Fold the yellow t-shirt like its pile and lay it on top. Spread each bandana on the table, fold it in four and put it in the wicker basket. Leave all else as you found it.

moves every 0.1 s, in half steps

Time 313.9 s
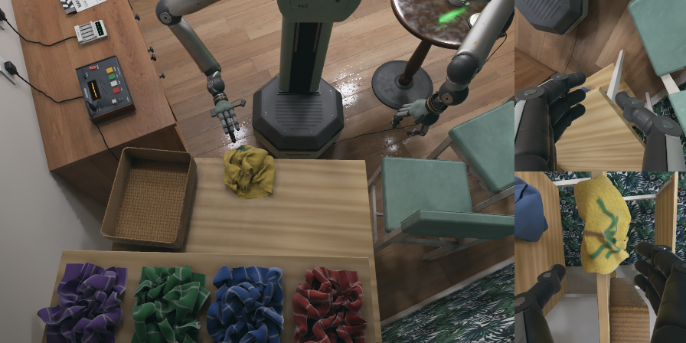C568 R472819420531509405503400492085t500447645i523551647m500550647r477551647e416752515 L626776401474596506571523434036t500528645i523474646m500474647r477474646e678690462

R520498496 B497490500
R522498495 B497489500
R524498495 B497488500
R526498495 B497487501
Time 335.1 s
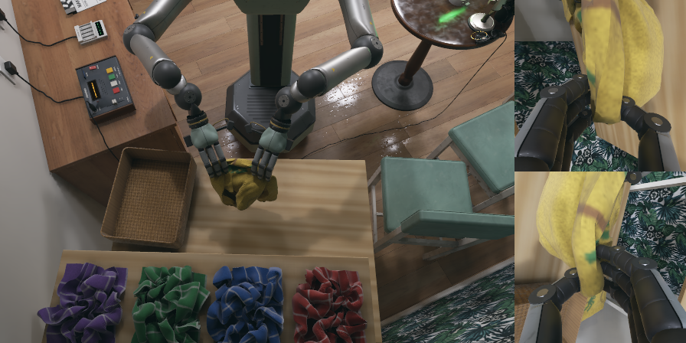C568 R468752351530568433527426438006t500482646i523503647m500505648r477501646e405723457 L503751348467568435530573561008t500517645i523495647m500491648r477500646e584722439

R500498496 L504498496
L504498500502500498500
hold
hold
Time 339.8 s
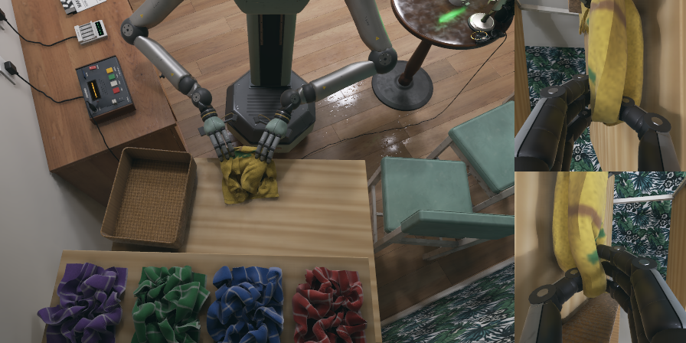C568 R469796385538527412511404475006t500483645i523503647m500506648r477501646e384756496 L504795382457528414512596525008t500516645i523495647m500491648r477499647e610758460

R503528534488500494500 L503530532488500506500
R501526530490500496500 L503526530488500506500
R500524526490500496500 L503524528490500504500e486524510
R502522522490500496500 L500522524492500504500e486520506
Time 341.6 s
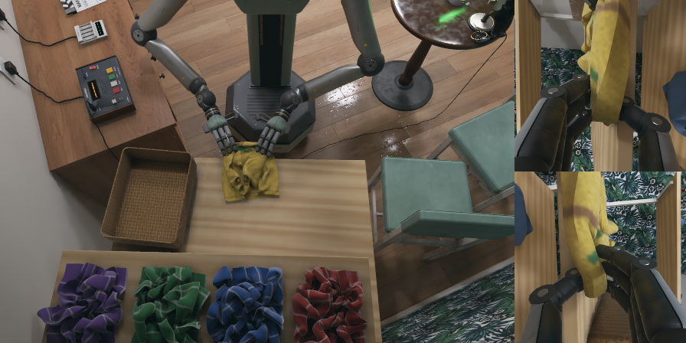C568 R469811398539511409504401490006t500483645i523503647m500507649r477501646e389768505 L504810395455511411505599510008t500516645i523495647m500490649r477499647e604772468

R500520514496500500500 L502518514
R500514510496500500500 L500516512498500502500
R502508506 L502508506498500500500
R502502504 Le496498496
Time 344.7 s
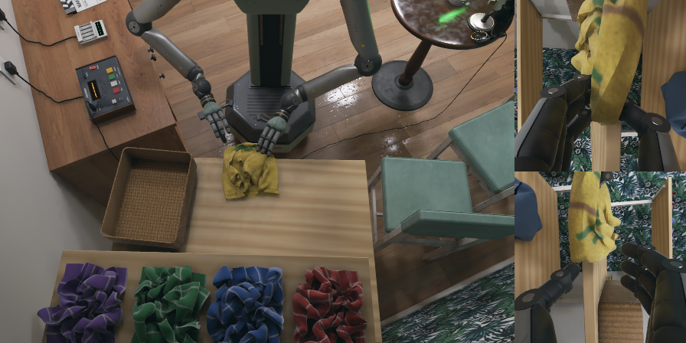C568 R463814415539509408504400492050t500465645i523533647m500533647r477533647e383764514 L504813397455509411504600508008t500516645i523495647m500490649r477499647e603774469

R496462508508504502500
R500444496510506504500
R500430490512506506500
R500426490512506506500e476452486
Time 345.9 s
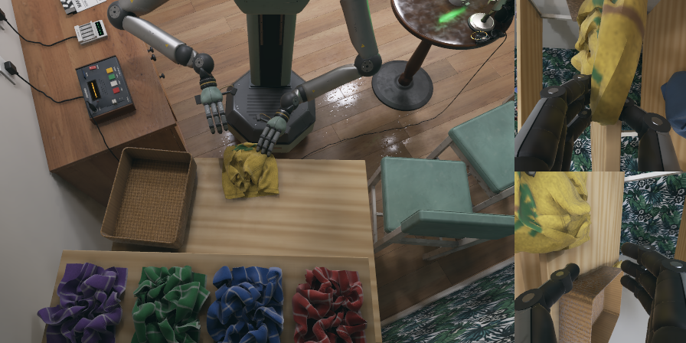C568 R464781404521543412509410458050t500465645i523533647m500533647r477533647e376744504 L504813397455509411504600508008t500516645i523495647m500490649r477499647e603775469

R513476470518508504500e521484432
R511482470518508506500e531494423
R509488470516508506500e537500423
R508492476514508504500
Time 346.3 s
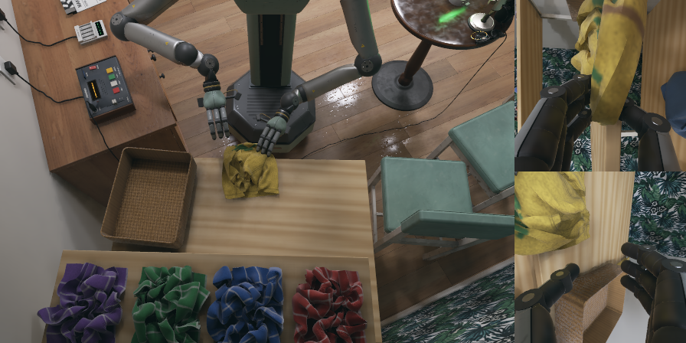C568 R466777397515552416508415448050t500465645i523533647m500533647r477533647e381742489 L504814397455509411504600508008t500516645i523495647m500490649r477499647e603774469

R508494482512506504500
R504496492
R502498498
hold
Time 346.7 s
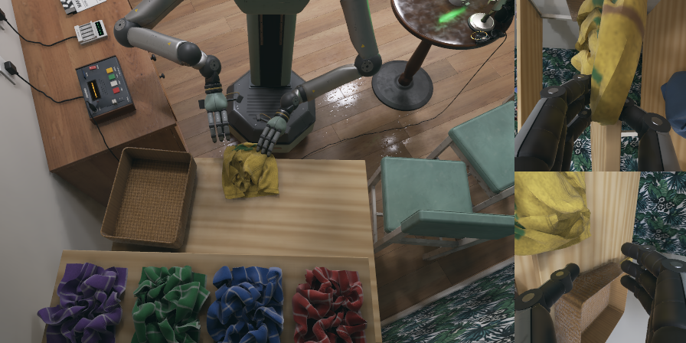C568 R466777394512557419508418444050t500465645i523533647m500533647r477533647e386742482 L504813397455509411504600508008t500516645i523495647m500490649r477499647e603774469

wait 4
R502498504
hold
hold
hold
L500500504
L500500508 B502501500
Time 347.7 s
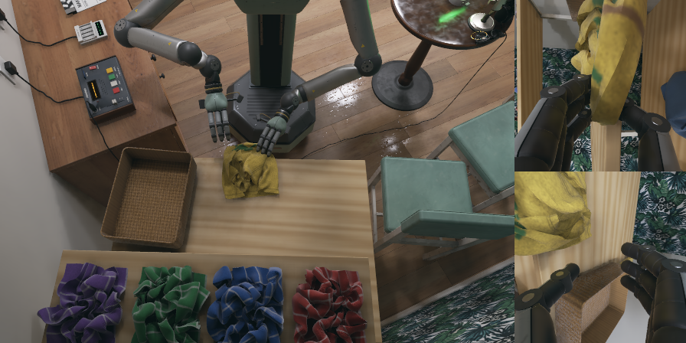C568 R467777395512557419508418444050t500465645i523533647m500533647r477533647e386742482 L504814397455509411504600508008t500516645i523495647m500490649r477499647e603774469

L498498512 B505501500
L498500514 B507502500
L496500516 B508502500
L494498522 B510503500
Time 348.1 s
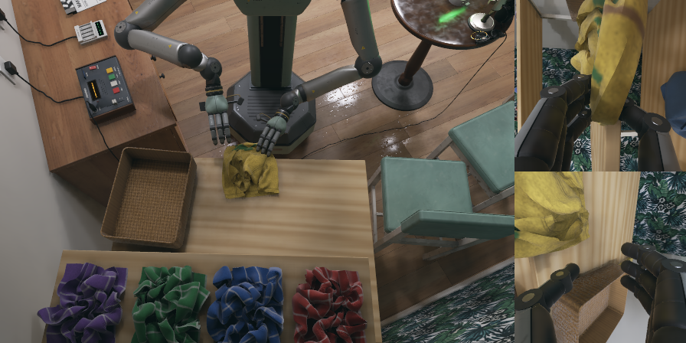C568 R467777392512557419508418443050t500465645i523533647m500533647r477533647e386742479 L504814397455509411504600508008t500516645i523495647m500490649r477499647e603775468

L494498524 B511503500
L494500526 B512504500
L493500530 B514504500
L493500530e492508504 B514504500
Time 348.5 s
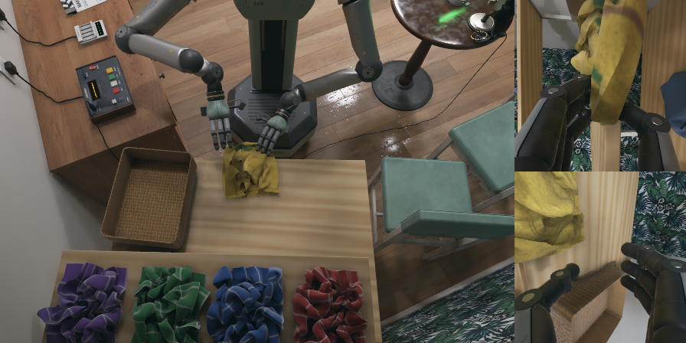C568 R469777387512557419508418444050t500465645i523533647m500533647r477533647e388742473 L504814397455509411504600508008t500516645i523495647m500490649r477499647e604778464

L493500530e492506504 B515504500
L493496530e492510506 B515505500
L493498530e492512510 B515505500
L493500530e492512510 B514504500
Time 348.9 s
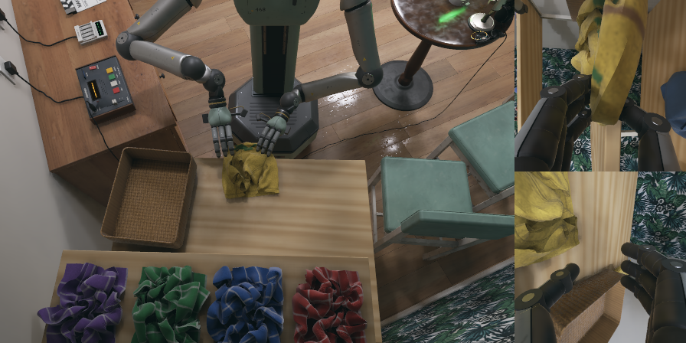C568 R471777380512557419508418443050t500465645i523533647m500533647r477533647e390742467 L504814397455509411504600508008t500516645i523495647m500490649r477499647e604780459

L495498530e492510510 B514504500
L494498526e492510508 B513504500
L494498524e492508508 B511503500
L494500522e492508508 B510503501
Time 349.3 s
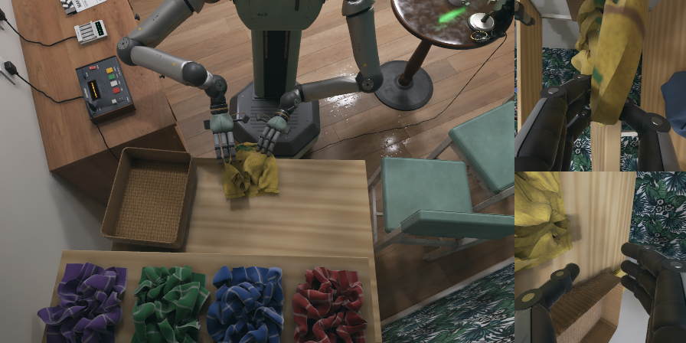C568 R472777374512557419508418443050t500465645i523533647m500533647r477533647e391742461 L504814397455509411504600508008t500516645i523495647m500490649r477499647e604782456

L494498520e494506506 B509503501
L498498516 B507502500
L498500512 B505501500
B503501500
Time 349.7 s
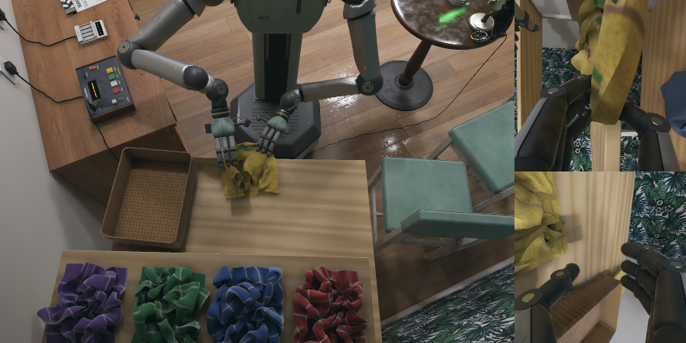C568 R473777371512557419508418443050t500465645i523533647m500533647r477533647e392742458 L504814397455509411504600508008t500516645i523495647m500490649r477499647e604783454

L500498504
R502498502
hold
hold
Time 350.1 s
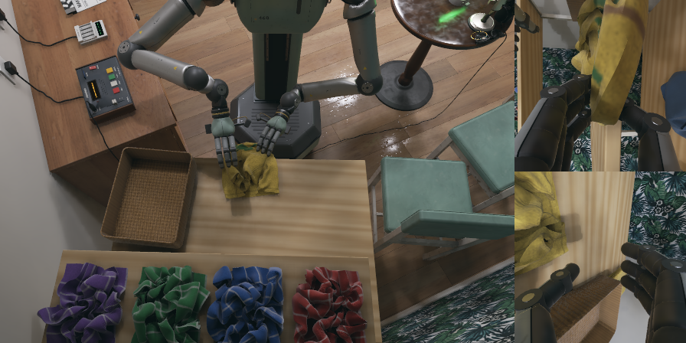C568 R473777371512557419508418444050t500465645i523533647m500533647r477533647e392742457 L504814397456509411504600508008t500516645i523495647m500490649r477499647e604783454

R502498500502496502500
R502498500504492506500
R502498498506488510500
R504500496508484512500
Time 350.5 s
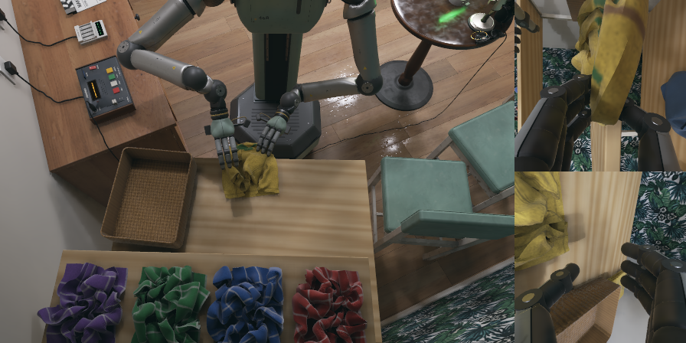C568 R474777370515560421515420442050t500465645i523533647m500533647r477533647e393741456 L504814397456509411504600508008t500516645i523495647m500490649r477499647e604783454

R504500496510478514500
R504500494512474518500
R504500494514474520500
R506500494514474518500
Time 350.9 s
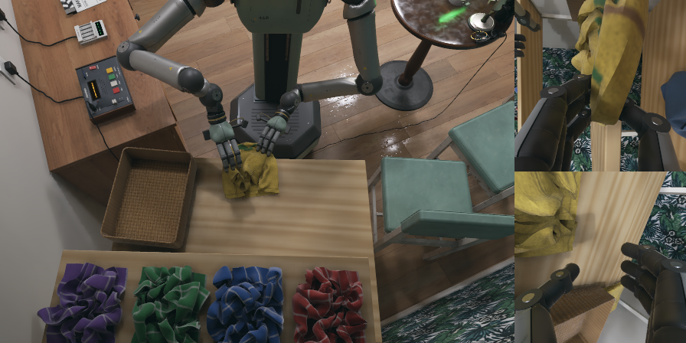C568 R475778369521570432538430440050t500465645i523533647m500533647r477533647e394738453 L504814397456509411504600508008t500516645i523495647m500490649r477499647e604783454

R506500494514474518500
R506500494514474518500
R506500494514474518500e521472468
R506500494514474518500e517458468
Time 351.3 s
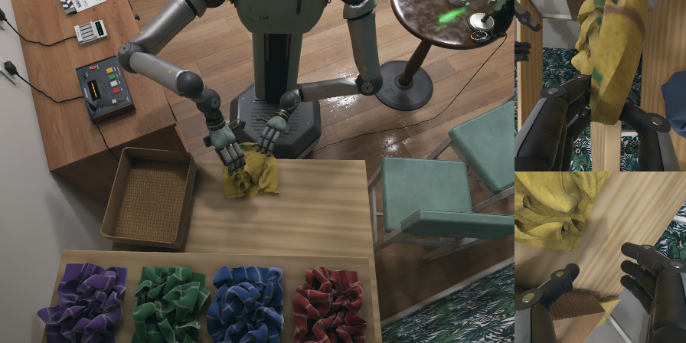C568 R476778367524580445559443443050t500465645i523533647m500533647r477533647e398733447 L504814397456509411504600508008t500516645i523495647m500490649r477499647e604783454

R506500492512474518500e521456468
R506500492512474520500e523458468
R506500494514474520500e527452466
R506500494514474518500e529452467
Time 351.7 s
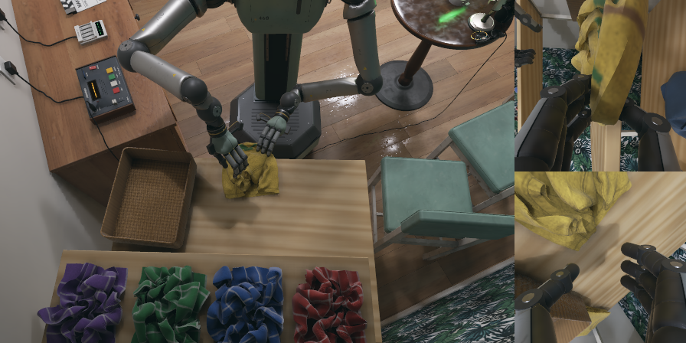C568 R477779366522588459577458452050t500465645i523533647m500533647r477533647e402723440 L504814397456509411504600508008t500516645i523495647m500490649r477499647e604783454

R506500492514474518500e531456469
R506500494514474518500e539458465
R506500494514474520500e543456467
R508500492512474520500e545454469
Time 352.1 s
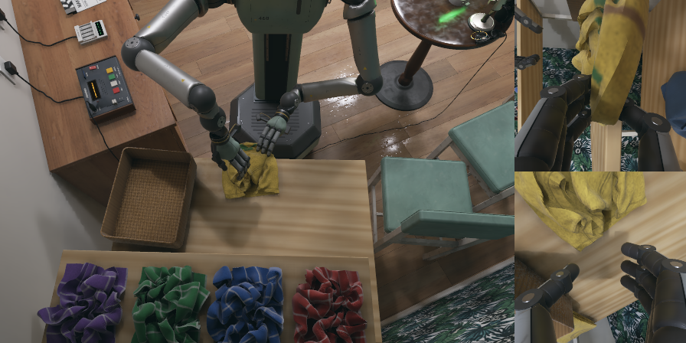C568 R478780364518594471589472463050t500465645i523533647m500533647r477533647e410713433 L504813397456509411504600508008t500516645i523495647m500490649r477499647e604783454

R506504494512474518500e553454469
R506502494514474518500e555458471
R506500494514474518500e560460473
R508500492512474518500e566456475
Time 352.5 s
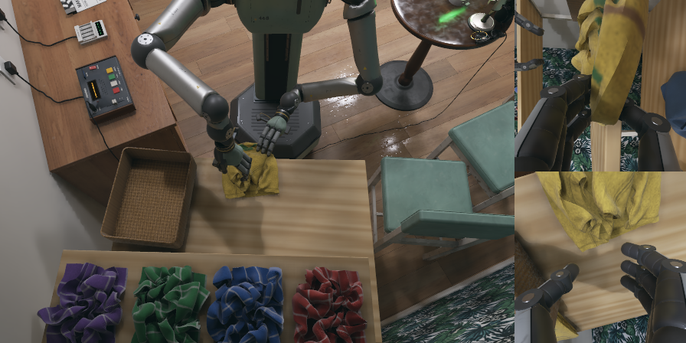C568 R479781362508599485598489483050t500465645i523533647m500533647r477533647e422703427 L504814397456509411504600508008t500516645i523495647m500490649r477499647e604783454

R506500494510478516500e562462479
R506498496508482514500e554470485
R502500498506486510500
R502500500506490506500e536484491 L500498502
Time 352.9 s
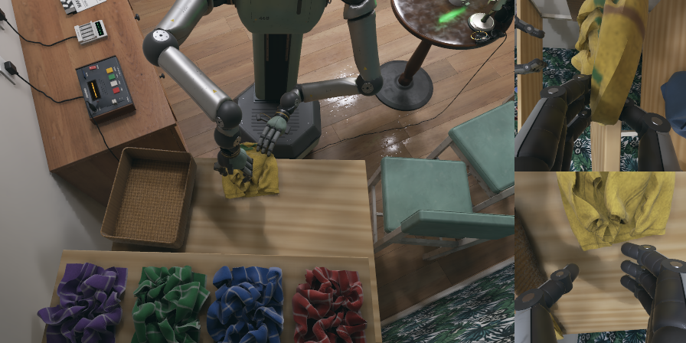C568 R480781361501600492600499496050t500465645i523533647m500533647r477533647e433697424 L504814397455509411504600508008t500516645i523495647m500490649r477499647e604783454

R500498500502496504500
hold
R500500504500500500500
hold
Rt500502500i500498500m500498500r500498500
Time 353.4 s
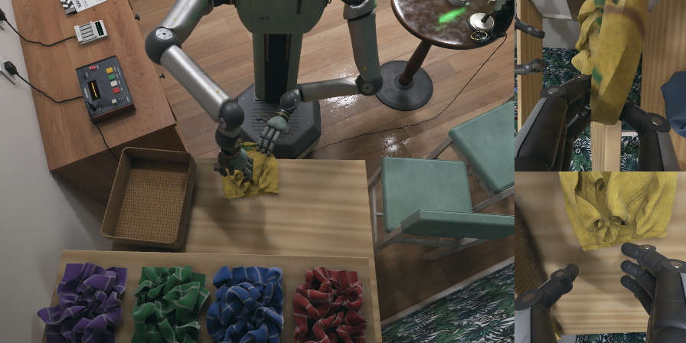C568 R480781361500600493600500497050t500465645i523533647m500533647r477533647e435695423 L504813397456509411504600508008t500516645i523495647m500490649r477499647e604783454

R504502510500502500500t500505500i500495500m500495500r500495500
R510508520502504500500e502498500
R515516530504506500500t500505500i500494500m500495500r500495500e506492500
R519520536504508500500t500502500i500499500m500499500r500499500e506492500
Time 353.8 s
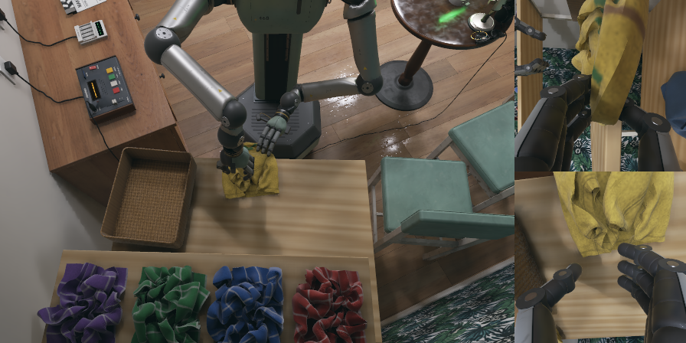C568 R482783365500600495600500494042t500469645i523529647m500529647r477529647e435694423 L504813397456509411504600508008t500516645i523495647m500490649r477499647e604783454

R519526538504508500500t500506498i500497499m500497499r500497499e506494500
R517528534504508500500t500503500i500498500m500498500r500498500e510496498
R514530528504508500500t500505499i500497499r500497499e508500498
R512532524504508498500t500500501i500499500r500499500e508506496
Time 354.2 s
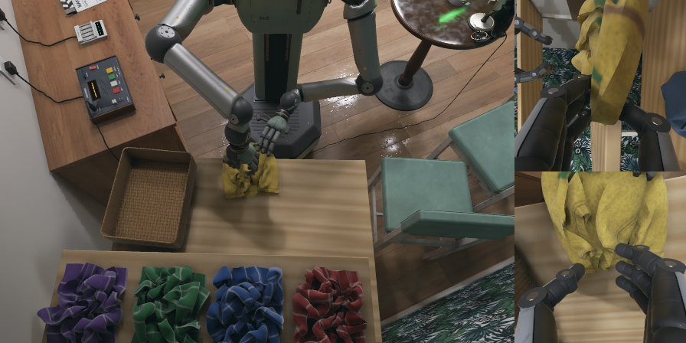C568 R485790372499600497599500488036t500473644i523526647m500526646r477526646e436693423 L504813397456509411504600508008t500516645i523495647m500490649r477499647e604783454

R510534518504508498500e506518494
R508534514504506500500
R504536510502504500500
R504538508
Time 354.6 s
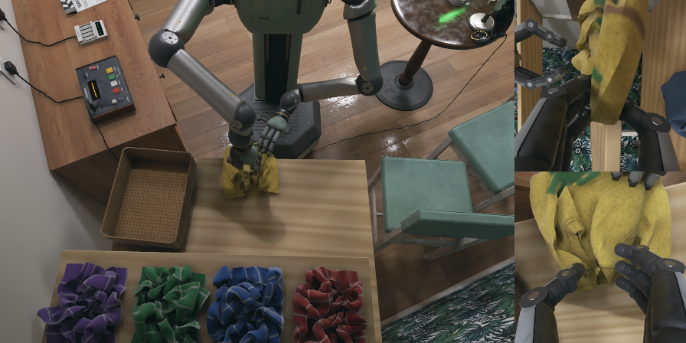C568 R487798375500600500599500483036t500472645i523526646m500526647r477526646e437697422 L504813397456509411504600508008t500516645i523495647m500490649r477499647e604783454

R502540506
R502540504
R500534504
R500524502
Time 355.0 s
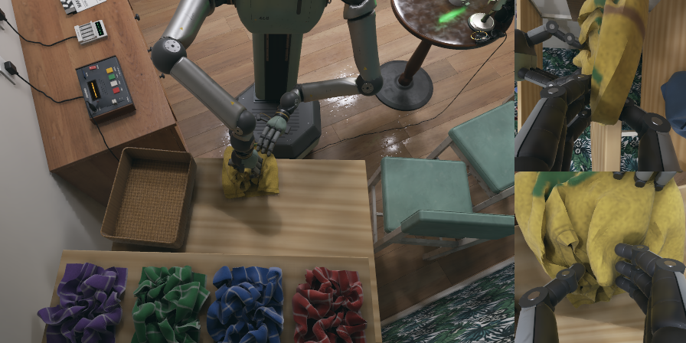C568 R488806375500600500599500483036t500472645i523526646m500526647r477526646e437702421 L504813397456509411504600508008t500516645i523495647m500490649r477499647e604783454

R500512502
hold
hold
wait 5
Rt500504499i500497500m500497500r500497500
